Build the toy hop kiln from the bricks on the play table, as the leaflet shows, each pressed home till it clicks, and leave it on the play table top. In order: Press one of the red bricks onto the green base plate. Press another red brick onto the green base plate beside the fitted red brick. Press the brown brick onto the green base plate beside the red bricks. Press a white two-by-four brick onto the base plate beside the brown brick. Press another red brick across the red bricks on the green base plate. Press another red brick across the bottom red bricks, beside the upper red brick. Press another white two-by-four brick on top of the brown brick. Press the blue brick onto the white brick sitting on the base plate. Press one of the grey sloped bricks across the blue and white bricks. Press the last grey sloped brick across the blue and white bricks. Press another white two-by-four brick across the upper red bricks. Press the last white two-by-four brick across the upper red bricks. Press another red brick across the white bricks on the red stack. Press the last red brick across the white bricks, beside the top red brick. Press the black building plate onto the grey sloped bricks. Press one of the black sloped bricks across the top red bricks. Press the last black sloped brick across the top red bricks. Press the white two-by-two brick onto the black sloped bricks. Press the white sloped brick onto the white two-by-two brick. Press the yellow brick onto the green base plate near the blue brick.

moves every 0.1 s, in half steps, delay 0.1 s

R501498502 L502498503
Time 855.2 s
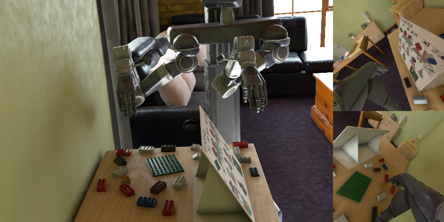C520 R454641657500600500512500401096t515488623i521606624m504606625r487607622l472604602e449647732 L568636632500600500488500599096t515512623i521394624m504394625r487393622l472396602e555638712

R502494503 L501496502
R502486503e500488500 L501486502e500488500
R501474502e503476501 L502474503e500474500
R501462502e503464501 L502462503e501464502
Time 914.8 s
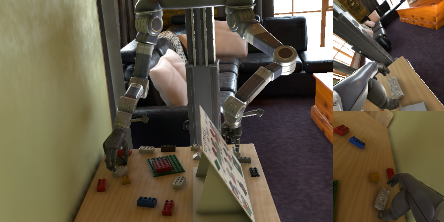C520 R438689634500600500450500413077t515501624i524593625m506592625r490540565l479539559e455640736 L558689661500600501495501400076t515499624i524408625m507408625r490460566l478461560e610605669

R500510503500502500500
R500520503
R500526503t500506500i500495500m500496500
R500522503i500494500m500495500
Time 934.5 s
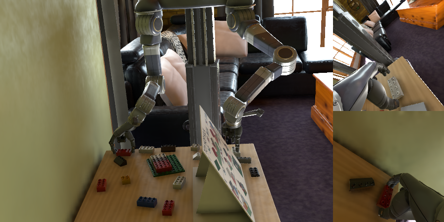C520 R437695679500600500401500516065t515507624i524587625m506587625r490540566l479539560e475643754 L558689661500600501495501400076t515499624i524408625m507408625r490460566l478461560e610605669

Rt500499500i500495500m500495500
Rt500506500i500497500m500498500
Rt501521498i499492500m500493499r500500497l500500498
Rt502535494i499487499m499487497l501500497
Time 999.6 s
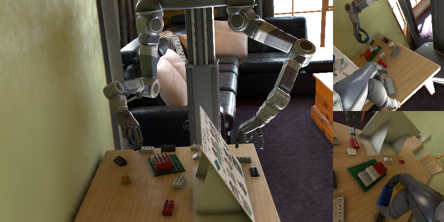C520 R453677655500600500557500418057t516512624i524584625m506584626r490543555l478542550e465643743 L568686647500600501598501478055t515501624i515405626m506456574r490460566l479461559e635605694

R546500505500432497500 L476512482t500495500i500504500m500500499r500499500l500501500
R546498505498432499500 L487508490t500488500i500511500m500500498r500500498l500500499
R546498505500432500500 L497506498497500500500t500506499i500493499m500500501r500500501l500500501
R546498505501434498500
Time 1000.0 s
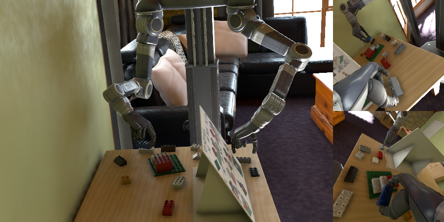C520 R462677655500600500588500452057t516512624i524584625m506584626r490543555l478542550e457641735 L563688642500600501597501477043t515493625i515414626m506456573r490460565l479461559e629607688

R542498505500438500500 L499500502
R536500505500446500500 L499500502i500498500
R530502503501456498500 Le499494492
R522512502500468500500
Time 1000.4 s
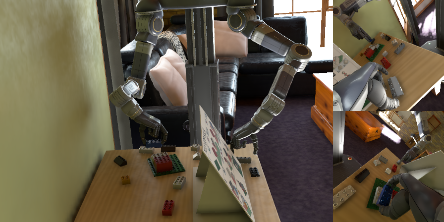C520 R473677656500600500600500504057t516512624i524584625m506584626r490543555l478542550e452637726 L563689642499600500597501477051t515498624i515408625m506456574r490460566l478461560e629607689

R513520503498478499500
R508520503498488499500
R503516502500496500500
hold
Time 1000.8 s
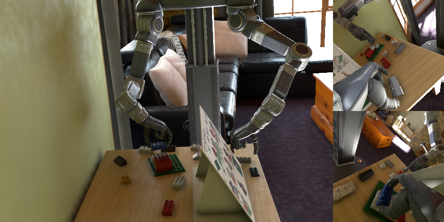C520 R476681656501600500597499522057t516512624i524584625m506584626r490543555l478542550e451635722 L563689642499600500597501477052t515499624i515408626m506456574r490460566l478461560e629606688

hold
hold
Rt501535492
hold
hold
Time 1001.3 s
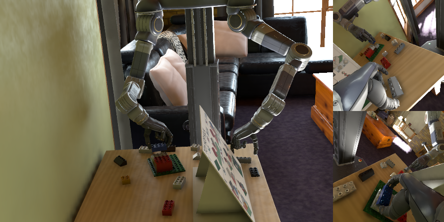C520 R477682656500600500597500523057t516512624i524584625m506584626r490543555l478542550e451635722 L563689642499600500597501477052t515499624i515408626m506456574r490460566l478461560e629606688

hold
R500508500
R498518499500498500500
R497520498
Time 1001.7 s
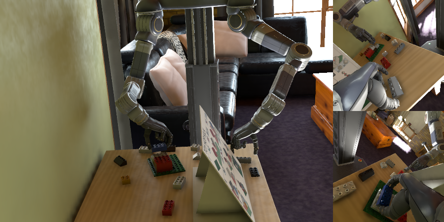C520 R477682656500600500597499523058t515512624i524584625m506584626r490543555l478542550e451635722 L563689642499600500597501477052t515499624i515408626m506456574r490460566l478461560e629606688

R498518499
R500514500
R502508501
R500504503
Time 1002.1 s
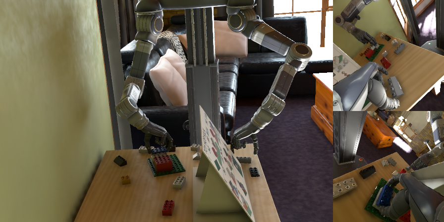C520 R476687656500600500597499523058t515512624i524584625m506584626r490543555l478542550e451635721 L563689642499600500597501477052t515499624i515408626m506456574r490460566l478461560e629606688

R500504503
R500502500
hold
R497500500
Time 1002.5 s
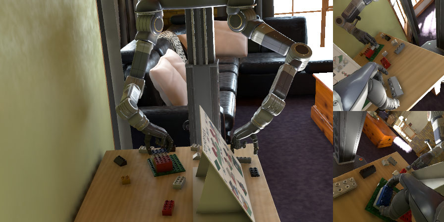C520 R476688656500600500597500523058t515512624i524584625m506584626r490543555l478542550e451635721 L563689642499600500597501477052t515499624i515408626m506456574r490460566l478461560e629606688

R496500502
R498500503
R499502504
R502506504
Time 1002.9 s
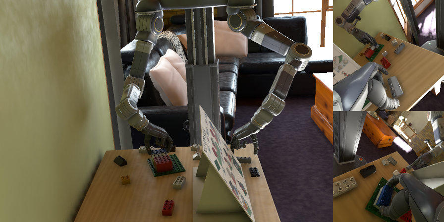C520 R476688655500600500597500523058t515512624i524584625m506584626r490543555l478542550e451635721 L563689642499600500597501477052t515499624i515408626m506456574r490460566l478461560e629606688

R500510503t503535492
R500516503
R500524503
R500528503
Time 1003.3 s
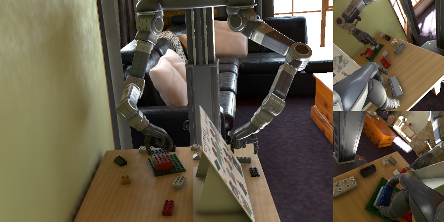C520 R476688655501600500597499523057t515512624i524584625m506584626r490543555l478542550e451635721 L563689642499600500597501477052t515499624i515408626m506456574r490460566l478461560e629606688

R500528503
R500526503
hold
hold
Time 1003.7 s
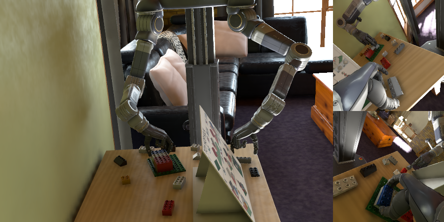C520 R476690655501600500597499523057t516511624i524584625m507584625r490543555l478542550e451635720 L563689642499600500597501477052t515499624i515408626m506456574r490460566l478461560e629607688

hold
hold
R499514504t501519498i499491500m500491499
R499506504t499500500i500499500m500499500
R499502504t500499500i500501500m500501500
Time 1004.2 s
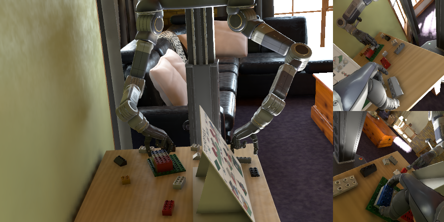C520 R476690655501600500597499524058t516511624i524584625m507584625r490543555l478542550e451635720 L563689642499600500597501477052t515499624i515408626m506456574r490460566l478461560e629607688

R499500504t500498500i500503500m500503500e493498502
R500496503t500497500i500504500m500504500
R500494503t500491500i500507500m500507500r500499502l500499501
R500490503t500491500i500507500m500507500r500498506l501497503
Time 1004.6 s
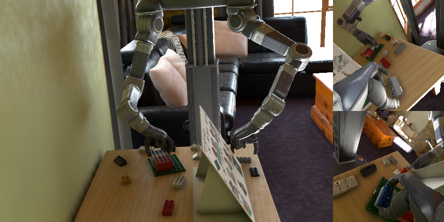C520 R476689656500600500597500523066t516507624i524588625m507588625r490543555l478542551e451635721 L563689642499600500597501477052t515499624i515408626m506456574r490460566l478461560e630607688

R502482507t500495500i500503500m500503500r500499505l500499504
R509462517l500500505
R518444532t500501500r500499505l501499505
R529444545r500499505
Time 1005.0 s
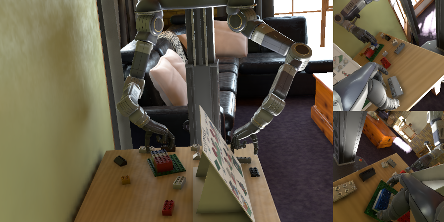C520 R478683658500600500597499523078t515500624i524593625m507593625r490541561l478540556e451636722 L563689642499600500597501477052t515499624i515408626m506456574r490460566l478461560e630606688

R537454557i499500500r500499503l501499503
R543474559r500500502
R544490554
R546498548
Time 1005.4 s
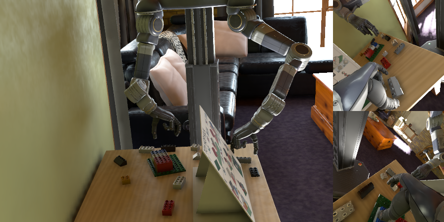C520 R487675670500600500597500523077t515501624i523593625m507593625r490540566l479539559e456640732 L563689642499600500597501477052t515499624i515408626m506456574r490460566l478461560e629606688

R548500542500498500500
R550500536500488500500
R554500529500472500500
R557500521500444500500
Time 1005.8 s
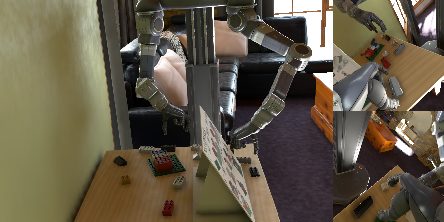C520 R498675678500600500595500530077t515501624i523593625m507593625r490540566l479539560e463642739 L563689642499600500597501477052t515499624i515408626m506456574r490460566l478461560e629606688

R559500512500420500500
R560500504501410498500
R564500499501406498500e495452375
R567498491500406497500e506430361
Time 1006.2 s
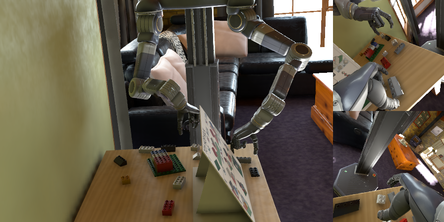C520 R511675680500600500561500579077t515501624i523593625m507593625r490540566l479539560e459638722 L563689642499600500597500477052t515499624i515408626m506456574r490460566l478461560e629606688

R567500489498410499500e534420367
R563504483500424500500
R562512482501440498500
R551528486500464497500
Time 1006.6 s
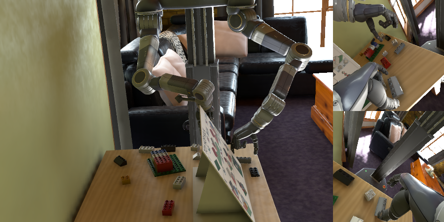C520 R526676676499600501502499600077t515501624i523593625m507593625r490540566l479539560e467623695 L563689642499600500597501477052t515499624i515408626m506456574r490460566l478461560e629606688

R533544490498486499500
R514550495
R503546500
R498532503
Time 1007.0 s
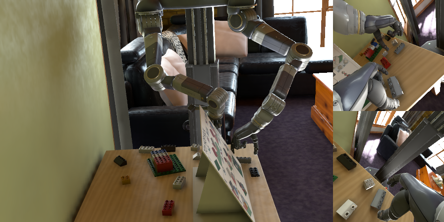C520 R532684674500600501490499600077t515501624i523593625m507593625r490540566l479539560e480618691 L563689642499600500597501477052t515499624i515408626m506456574r490460566l478461560e629606688

R498516503 L499498502
R500506503
hold
hold
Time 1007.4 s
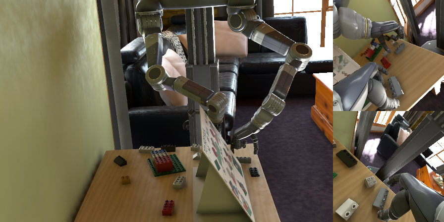C520 R533689674500600500490500600077t515501624i523593625m507593625r490540566l479539560e481619692 L563689642499600500597501477052t515499624i515408626m506456574r490460566l478461560e629606688

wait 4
R496498502
hold
hold
hold
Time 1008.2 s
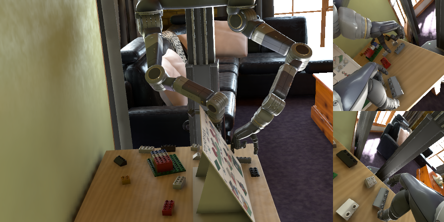C520 R532689674500600500490500600077t515501624i523593625m507593625r490540566l479539560e481619692 L563689642499600500597501477052t515499624i515408626m506456574r490460566l478461560e629606688

Rm499499500
Rt499497500i498504500m499486497
Rt500493500i495509500m498464482
Rt500489499i494511498m499458463
Rt500491499i494507498m501470455
Rm501488470
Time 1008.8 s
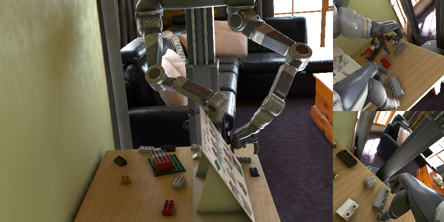C520 R532689674500600500490500600071t515493624i519603625m505556605r490540566l479539560e481619692 L563689642499600500597501477052t515499624i515408626m506456574r490460566l478461560e629606688

hold
Rm500499497
hold
Rt500508501i500492501
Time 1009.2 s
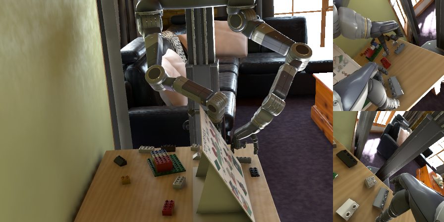C520 R532689674500600500490500600070t515488623i515603624m506543575r490540566l479539560e481619692 L563689642499600500597501477052t515499624i515408626m506456574r490460566l478461560e629606688

Rt500511501i500489501
R498500503t500507501i500497500
Rt500505500i500501499
Rt500504500i500499499
